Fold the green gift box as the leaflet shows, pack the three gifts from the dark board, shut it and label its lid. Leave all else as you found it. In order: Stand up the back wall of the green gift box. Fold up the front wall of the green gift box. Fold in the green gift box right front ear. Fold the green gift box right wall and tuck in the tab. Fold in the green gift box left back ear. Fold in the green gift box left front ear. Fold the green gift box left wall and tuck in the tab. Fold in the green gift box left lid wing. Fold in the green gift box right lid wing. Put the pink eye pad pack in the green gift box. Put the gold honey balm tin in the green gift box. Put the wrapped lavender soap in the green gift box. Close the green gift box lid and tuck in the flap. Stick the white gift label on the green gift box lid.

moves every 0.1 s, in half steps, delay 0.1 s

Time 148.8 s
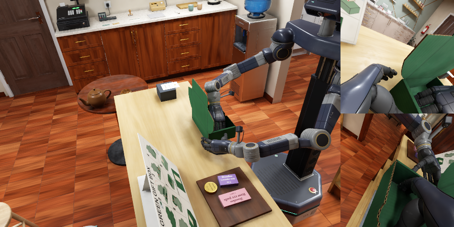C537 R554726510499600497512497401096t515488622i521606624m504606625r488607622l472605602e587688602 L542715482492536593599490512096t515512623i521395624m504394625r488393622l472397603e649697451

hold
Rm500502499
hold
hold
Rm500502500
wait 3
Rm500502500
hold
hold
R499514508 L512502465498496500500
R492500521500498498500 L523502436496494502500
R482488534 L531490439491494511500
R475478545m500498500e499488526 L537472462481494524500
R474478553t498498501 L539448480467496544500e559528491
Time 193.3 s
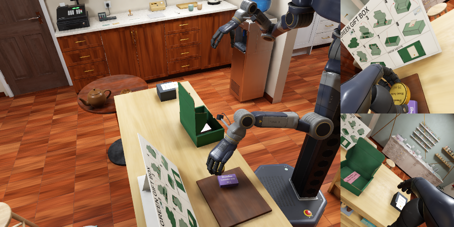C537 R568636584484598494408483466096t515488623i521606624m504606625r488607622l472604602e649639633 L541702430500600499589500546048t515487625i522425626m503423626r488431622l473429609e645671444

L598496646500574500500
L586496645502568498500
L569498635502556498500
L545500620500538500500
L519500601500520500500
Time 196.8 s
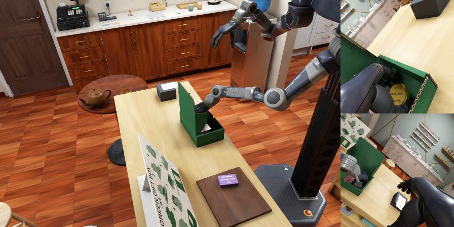C537 R568636584484598494408483466096t515488623i521606624m504606625r488607622l472604602e649639633 L526724529500600500598500483048t514488624i521425625m504424625r488431622l473429609e607654469

L502506498
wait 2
Lt501483498i499509499m500505499
Lt500494500i500503500m500502500
Lt500501500i500499500m500499500r500499500l500499500
Lt500502500i500498500m500498500r500497500l500497500
L502502496500500498500t500503500i500496500m500496500r500496500l500496500
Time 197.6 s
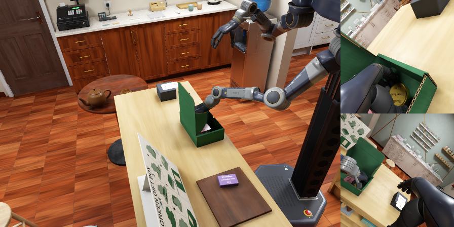C537 R568636584484598494408482466096t515488623i521606624m504606625r488607622l472604602e649639633 L526725529499600500599501483051t514490624i521425625m504423625r488431622l473429609e607654470

Lt500504500i500495500m500496500r500495500l500495500
Lt501504500i500489500m500493500r500487500l500486500
Lt501500500i500488500m500493500r500488500
Li500489500m500494500
Lt500498500m500496500
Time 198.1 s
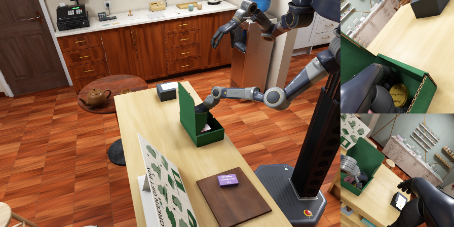C537 R568636584484598494408482466096t515488623i521606624m504606625r488607622l472604602e649639633 L526725529500600500599500483063t515493624i521415625m504416625r488417622l473413609e607654470

L504500496t500498500
L504492496t500497500m500498501
L502480496t500490499i500505500m500502500
L502462498t501483499i500510500m500506500
L504448496t501480498i500512500m500508499
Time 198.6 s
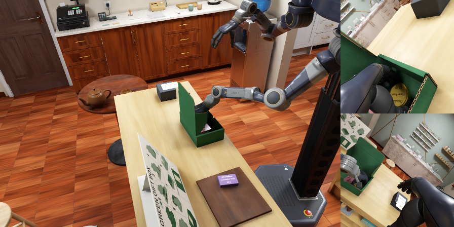C537 R568636585484598494408483466096t515488623i521606624m504606625r488607622l472604602e649639633 L526723529500600500599500483062t515489624i521411625m504413625r488415622l473413609e607654469

L509434493t500508500i499500500m500499500
L515426490t499514501i500496500
L519436488e501500472
L521452488
L515474492
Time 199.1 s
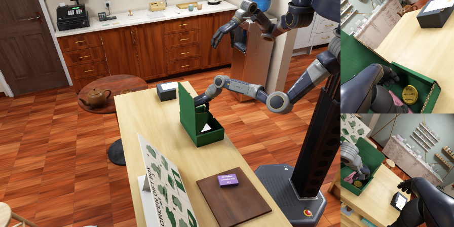C537 R568636584484598494408482466096t515488623i521606624m504606625r488607622l472604602e649639633 L529705527500600500599500483059t515490624i521416625m504415625r488415622l473413609e608655462

hold
L502498498
hold
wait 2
L502496498
hold
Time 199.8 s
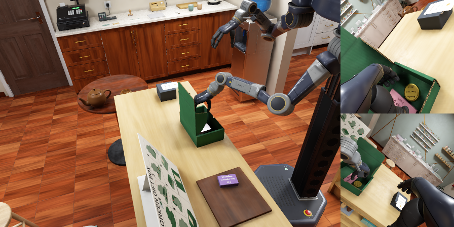C537 R568636584484598494408483466096t515488623i521606624m504606625r488607622l472604602e649639633 L530703526500600500599500483060t515490624i521416625m504415625r488415622l473413609e608655461

hold
hold
L517496492t500508500i500492500m500493500r500492500l500496499
L536494484t500517500i500484500m500484500r500484500l500489496
L552492470t500517499i500484500m500484500r500484500l500488495
L561490459i500491500m500489500r500489499l499490495
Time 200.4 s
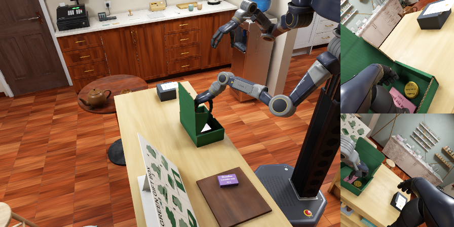C537 R568636585484598494408483466096t515488623i521606624m504606625r488607622l472604602e649639633 L535702524500600500599500483083t514502625i521404626m504404625r487404622l473405607e613659457

L568492449i500497500
L571494442
L568496431l500499500
L563498421e599534481
L566500401e625534502
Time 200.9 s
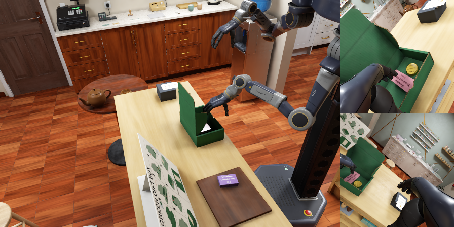C537 R568636584484598494408483466096t515488623i521606624m504606625r488607622l472604602e649639633 L552700508499600500599501483096t514509624i521398625m504397625r487396621l472397603e636670450

L568500381e648534547
L561498374
L542498376498500500500
L505494390492498499500
L471490400484494498500
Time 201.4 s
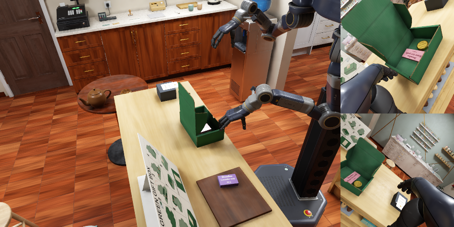C537 R568636584483598494408482466096t515488623i521606624m504606625r488607622l472604602e649639633 L566700477499600500599501484096t514509624i521398625m504397625r487396621l472398603e663674464

L462496391478488499500
L473506382478486501500
L488514378478486501500
L494518380478486501500e495496477
L488520380478484501500
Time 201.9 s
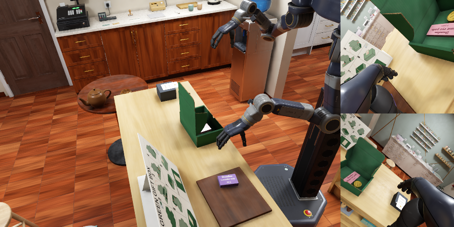C537 R567636584484598494408483466096t515488623i521606624m504606625r488607622l472604602e649639633 L558700449500598482600499494096t515509624i521398625m504397625r487396621l472398603e657674456

L479518385476482501500
L464510409478484501500
L459502441484488500500
L473496473492494501500
L493496493
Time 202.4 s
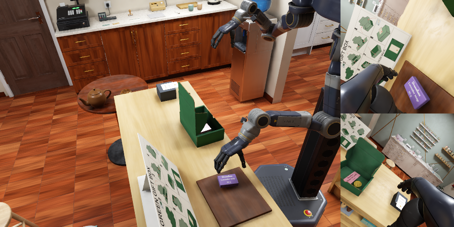C537 R568636584484598494408483466096t515488623i521606624m504606625r488607622l472604602e649639633 L550704422503593464600499508096t515509624i521398625m504397625r487396621l472398603e650671445

hold
hold
hold
hold
L502502500
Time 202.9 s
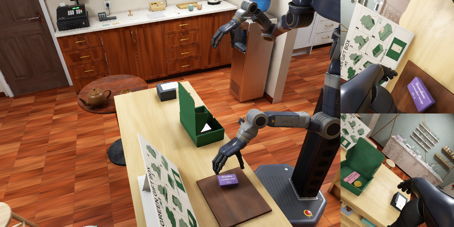C537 R568636584484598494408482466096t515488623i521606624m504606625r488607622l472604602e649639633 L549703421503593463600500509096t515509624i521398625m504397625r487396621l472398603e649671444

L502502500
hold
hold
L502520498
L502542498
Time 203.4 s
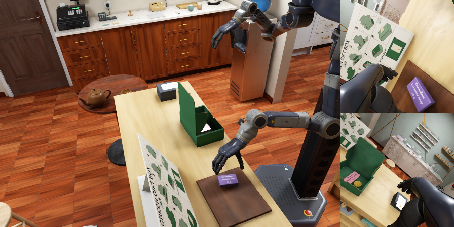C537 R568636584484598494408483466096t515488623i521606624m504606625r488607622l472604602e649639633 L549704422503593463600500509096t515509624i521398625m504397625r487396621l472398603e649671444

L502554498
L502556498
L502550498
L502540498
L502530498
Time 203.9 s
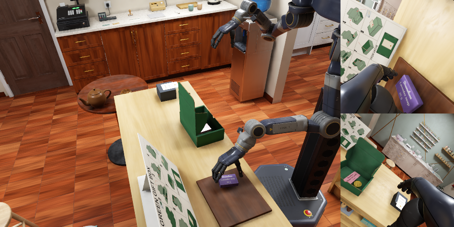C537 R568636584484598494408483466096t515488623i521606624m504606625r488607622l472604602e649639633 L549717421503593463600500509096t515509624i521398625m504397625r487396621l472398603e651672446

L502524500
L502512500
hold
hold
hold
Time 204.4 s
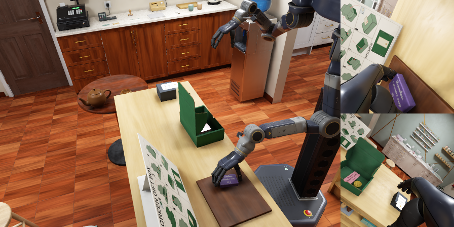C537 R568636584484598494408483466096t515488623i521606624m504606625r488607622l472604602e649639633 L549723421503593463600500509096t515509624i521398625m504397625r487396621l472398603e651672447

hold
Lt500488501i500507500m500509500r500509500l500506503
Lt500485501i500510500m500512500r500513500l500509504
Lt500486501i500511500m500512500r500513500l500509504
Lt500502500i500512500m500512500r500512500l500508503
Lt500499500i500503500m501500500r500501500l500506502
Lt500488500i500502501m500499500r500501500l500501501
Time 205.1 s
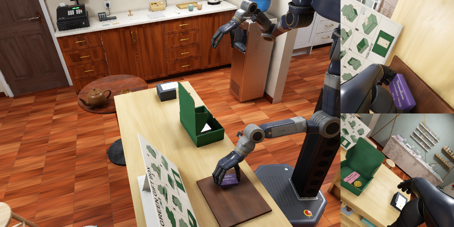C537 R568636584484598494408483466096t515488623i521606624m504606625r488607622l472604602e649639633 L548722421502593463600501509078t515502624i520409625m504410626r487412621l472410609e651672447

Lt500477500i500504501m500499500
Lt501473499i501507501m500504500r500502500
L500494498t500477499i501510501m500506500
L500480498i501511501m500507500
L500448498i500512501l500501500e496496485
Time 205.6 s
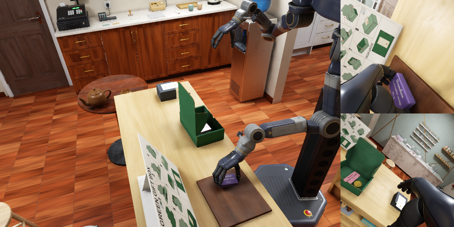C537 R568636584484598494408483466096t515488623i521606624m504606625r488607622l472604602e649639633 L549721421503593463600500509075t515496624i521406625m504406626r487410621l472409609e651672447

L502408498r501503500
L507402509498498500500
L513434528500496500500
L525466559500490500500
L539482601500482498500
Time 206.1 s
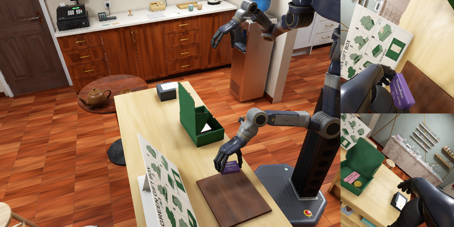C537 R568636584484598494408483466096t515488623i521606624m504606625r488607622l472604602e649639633 L552702427504593463599501513075t515496624i521406625m504406626r488411621l472410609e651672448

L547488636500476498500
L550492657500474500500
L542494656500478500500e466496498
L528496644500482500500
L508498626498488500500
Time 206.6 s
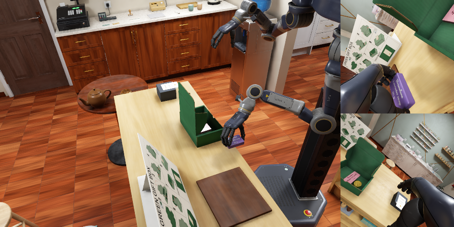C537 R568636585484598494408482466096t515488623i521606624m504606625r488607622l472604602e649639633 L563700463511593465595500531075t515496624i521406625m504406626r488411621l472410609e651673453

L487500609
L472500599
L464498599
L463498594
L462498588502500500500
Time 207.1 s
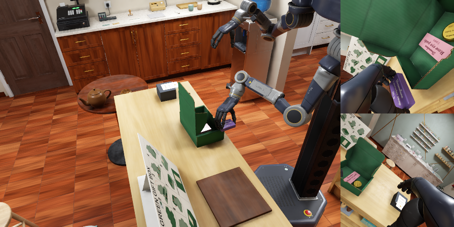C537 R568636584484598494408483466096t515488623i521606624m504606625r488607622l472604602e649639633 L556701495513592464594501534075t515496624i521406625m504406626r488411621l472410609e621665460

L463498572
L466498554
L458502533
L442506511e461464526
L436508495e464466518
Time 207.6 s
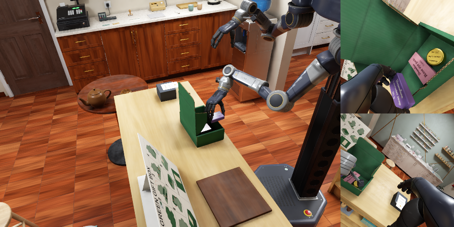C537 R568636585484598494408483466096t515488623i521606624m504606625r488607622l472604602e649639633 L544701509513592464594500535075t515496624i521406625m504406626r488411621l472410609e609655472

L439508485
L457506485
L483500492
hold
hold
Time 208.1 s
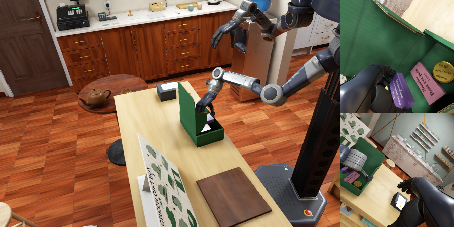C537 R568636584484598494408483466096t515488623i521606624m504606625r488607622l472604602e649639633 L534703507513593465594500534075t515496624i521406625m504406626r488411621l472410609e605651474

hold
hold
hold
L502498496
hold
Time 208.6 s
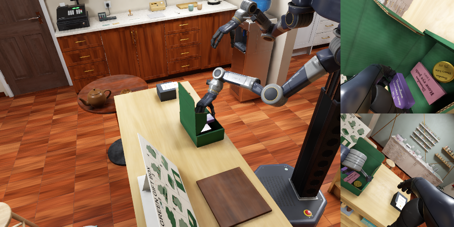C537 R568636584484598494408483466096t515488623i521606624m504606625r488607622l472604602e649639633 L534703507513593465594500534075t515496624i521406625m504406626r488411621l472410609e605651474

hold
hold
L500510486
L497526473500502500500
L498542468
L499550472
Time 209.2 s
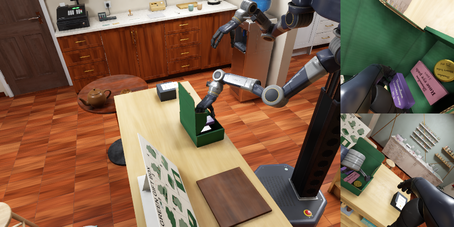C537 R568636585484598494408483466096t515488623i521606624m504606625r488607622l472604602e649639633 L534706504513593464594500534075t515496624i521406625m504406626r488411621l472410609e606652472

L502558480
L503556488
L503548494
L502536496
L502522498
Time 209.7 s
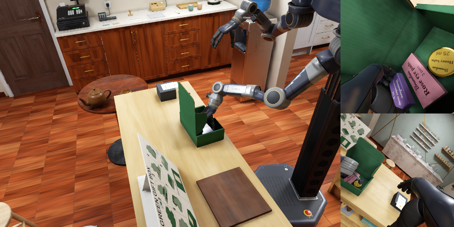C537 R568636584484598494408483466096t515488623i521606624m504606625r488607622l472604602e649639633 L534721500513593464594500534075t515496624i521406625m504406626r488411621l472410609e608654473

L502514498
hold
hold
L502502496
hold
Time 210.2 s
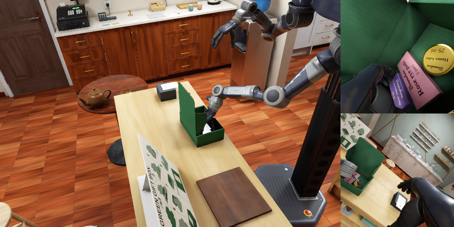C537 R568636585484598494408482466096t515488623i521606624m504606625r488607622l472604602e649639633 L533724500512593464594501534075t515496624i521406626m504406626r487411621l472410609e608654474

L502504496t500484500i499509501m500506500
Lt500495500i500503500m500502500r500500501
Lt500501500i500499500m500499500r500499500l500499500
Lt500502500i500498500m500498500r500497500
Lt500503500i500496500m500496500r500496500l500498500
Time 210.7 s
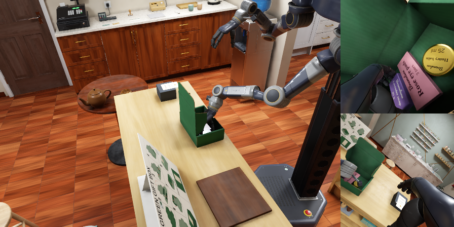C537 R568636585484598494408482466096t515488623i521606624m504606625r488607622l472604602e649639633 L533724500512592464594501533078t515498624i521405625m504405626r487411621l472409609e608654474

Lt500503500i500496500m500495500r500494500l500496498
Li500498500m500498500
Li501500500m500501500r501497500
L504496498t500501500i501501500r500499500
L502488498
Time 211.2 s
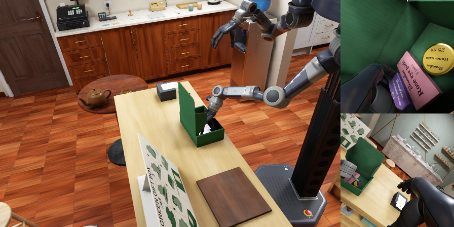C537 R568636584484598494408483466096t515488623i521606624m504606625r488607622l472604602e649639633 L534724500512593464594501534084t515501624i521401625m504402626r487405621l473408608e608654474

L502476498t500502500i500501500r500499500l499495498
L502460498t500503500r500496501l499493497
L502448500t500502500
L503434510
L504428521e482484498
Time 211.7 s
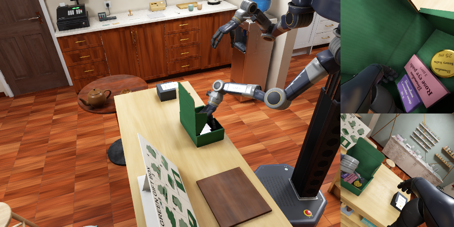C537 R568636584484598494408483466096t515488623i521606624m504606625r488607622l472604602e649639633 L534713501512593465594500534087t515504624i521403625m504402626r487401622l473404606e608654471

L505436529m500500499
L505454529
L506476519
Lm500499500
L502498498
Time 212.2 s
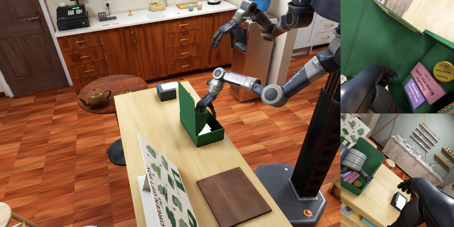C537 R568636585484598494408483466096t515488623i521606624m504606625r488607622l472604602e649639633 L534703507512593464594500534087t515504624i521403625m504403625r487401622l473403606e605652473

hold
L506498499t500495500i500504500m500505500r500504500l500504502
L524494505t500494500i500505500r500505500l500505502
L547488515i500505500m500505500r500505500
L583484532i500501500m500501500r500506500
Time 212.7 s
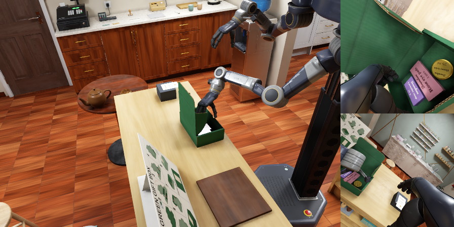C537 R568636584484598494408483466096t515488623i521606624m504606625r488607622l472604602e649639633 L538702508512593465594500534078t515499624i521407625m504406625r487405622l473409608e605652473

L608482539t500494500i500503500m500502500
L595472517502504500500t500497500i500503500m500503500
L564458485504510500500t500493500i500504500
L541434456510520503500t500501500i500501500m500502500
L533412441517530506500e543526426
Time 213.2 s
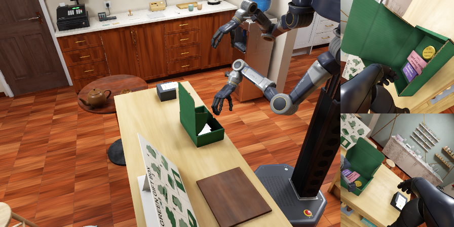C537 R568636585484598494408482466096t515488623i521606624m504606625r488607622l472604602e649639633 L559694511509594467596501528068t515493624i521411625m504410625r487410622l473410609e615661468

L532394433521538508500e551522423
L532384431525546511500t500501500e556520434
L530378431527550511500e551514443
L526376429527552513500e534504452
L519386436525546513500e513494455
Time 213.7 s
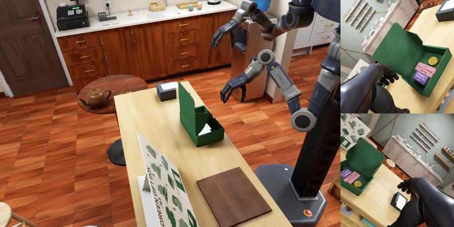C537 R568636584484598494408482466096t515488623i521606624m504606625r488607622l472604602e649639633 L566660492489599492598510484070t515496624i521411625m504410625r487410622l473410609e630667447

L514404445521540510500
L510440465513526506500
L506476485
hold
L502498502500500500500
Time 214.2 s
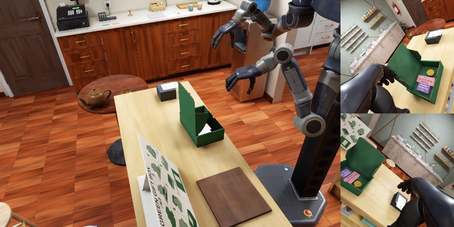C537 R568636584484598494408483466096t515488623i521606624m504606625r488607622l472604602e649639633 L568646484484599505593517467070t515496624i521411625m504410625r487410622l473410609e630665441

hold
B504496507
B512487522
L498502500 B522476539
B529469552
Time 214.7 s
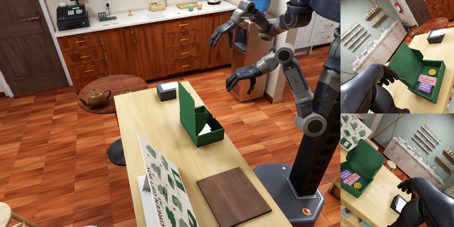C537 R560635581483598493410482460096t515488623i521606624m504606625r488607622l472604602e637639636 L567646482483598505594518472070t515496624i521411625m504410625r487410622l473410609e629665444

B533465558
B533465557
B528470550
B520480536
B509491517
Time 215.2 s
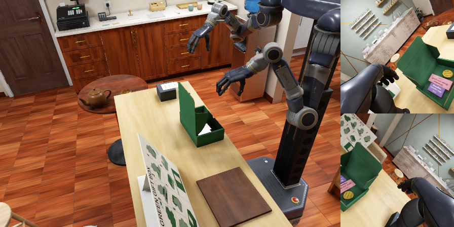C537 R530637575486599490419483444096t515488623i521606624m504606625r488607622l472604602e598639642 L556647479483599501598517491070t515496624i521411625m504410625r487410622l473410609e628665451

hold
hold
hold
hold
hold
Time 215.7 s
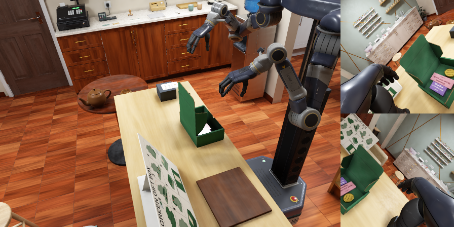C537 R532636573485598490419482443096t515488623i521606624m504606625r488607622l472604602e598639641 L558646477482598501598518492070t515496624i521411625m504410625r487410622l473410609e628665451

hold
hold
hold
R503522492498488502500 L494506513498494514500
R495554489496474502500 L478514532497488528500
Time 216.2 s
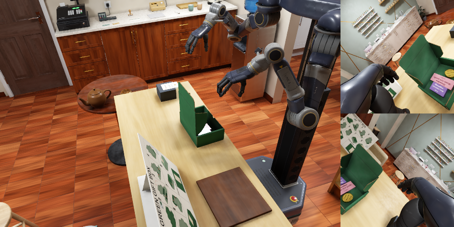C537 R531638573486598489422482441096t515488623i521606624m504606625r488607622l472604602e599641641 L556647478479598500598521493070t515496624i521411625m504410625r487410622l473410609e630666453

R487582486494462503500 L464520550495482542500
R484596484491452505500 L457524559492476551500
R484596484489452505500e522540468 L459522558492476551500
R488590484491454505500 L464520554493480547500
R488586483494456503500 L466522550493482545500
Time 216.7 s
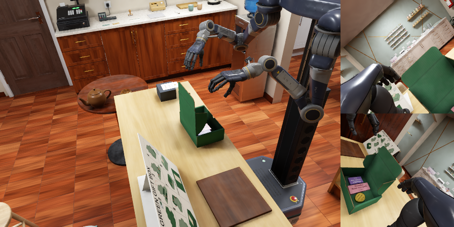C537 R527660569489597477448475418096t515488623i521606624m504606625r488607622l472604602e605652633 L545652491445583489583555508070t515496624i521411625m504410625r487410622l473410609e649674474

R486588480494454503500 L466526548493482543500
R484590480491454505500 L464526550493484541500
R484592480491452505500 L464524550493486540500
R482598480491450505500e436490475 L469520543494486536500
R484598480491452505500e427484469 L476512531496488532500
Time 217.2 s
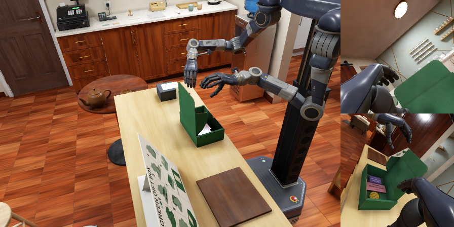C537 R523685564499594467490467406096t515488623i521606624m504606625r488607622l472604602e598655626 L534658505421556474555583514070t515496624i521411625m504410625r487410622l473410609e653674478

R488582484493460505500e432484464 L488502515500492518500
R493558489496472504500e447486468 L500498502501498506500
R499526494
R504504498500496502500
R504498500
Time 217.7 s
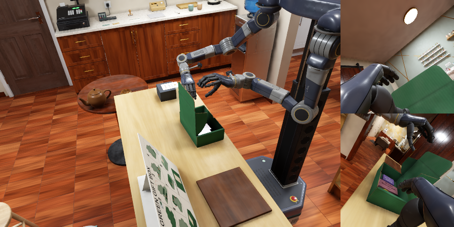C537 R520702560506593463515462409096t515488623i521606624m504606625r488607622l472604602e583652619 L532658508417547471544588516070t515496624i521411625m504410625r487410622l473410609e641673471

hold
R500506496 L494500495
R501522488502500500500 L477502489
R504534482 L460504483500498500500e450488476
R504538482502500500500 L444506475e438482475
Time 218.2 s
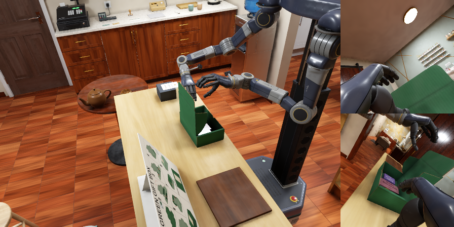C537 R521706559506593463516463409096t515488623i521606624m504606625r488607622l472604602e582652617 L527659506417547470544588516070t515496624i521411625m504410625r487410622l473410609e635672469

R503536488 L441508473e442482479
R505532494 L446506478500500498500
R504528498500500500500 L462504482
R504522500 L483500492
R504518500 L498502496500500502500
